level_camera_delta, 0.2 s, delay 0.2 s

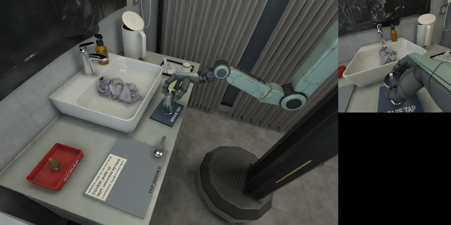R 62 555 629, -52 72 -46, -66 0 75, 51, tips 21 20 149, 32 90 150, 8 90 150, -14 52 67. Base. Camera 684, 7 74 67, 100 -10 0

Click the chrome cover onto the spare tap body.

R500488500500500500508t499497500i499506500m500505500r500498506 B500500500
